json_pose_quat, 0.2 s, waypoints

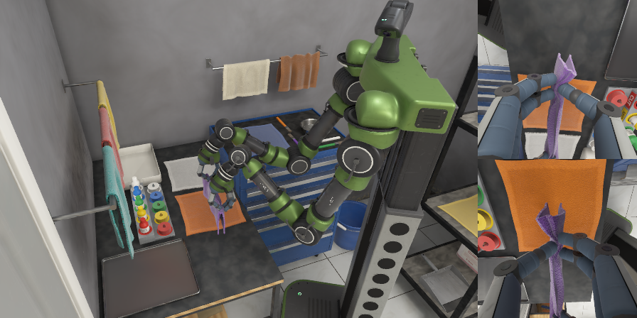R 606 -58 181, 0 0 -100, -84 -54 0, 0, tips 0 -9 142, 12 9 144, -12 9 144. L 516 103 181, 0 0 -100, 87 49 0, 1, tips 0 9 142, 12 -9 144, -12 -9 144. Base. Camera 275 1064 1104, 15 -80 -58, -98 -18 0
{"right": {"position": [0.606, -0.058, 0.181], "rotation": [0.001, 0.878, -0.478, 0.002], "gripper": 0.000, "thumb": [0.000, -0.009, 0.142], "index": [0.012, 0.009, 0.144], "middle": [-0.012, 0.009, 0.144]}, "left": {"position": [0.516, 0.103, 0.181], "rotation": [0.001, -0.503, -0.864, -0.001], "gripper": 0.001, "thumb": [0.000, 0.009, 0.142], "index": [0.012, -0.009, 0.144], "middle": [-0.012, -0.009, 0.144]}, "base": [0.000, 0.000, 0.000]}

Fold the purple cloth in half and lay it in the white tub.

{"right": {"position": [0.605, -0.059, 0.181], "thumb": [0.000, 0.014, 0.128], "index": [0.012, -0.010, 0.135], "middle": [-0.012, -0.010, 0.135]}, "left": {"position": [0.515, 0.103, 0.181], "gripper": 0.000, "thumb": [0.000, -0.015, 0.127], "index": [0.012, 0.011, 0.134], "middle": [-0.012, 0.010, 0.135]}, "base": [0.023, -0.040, -0.006]}
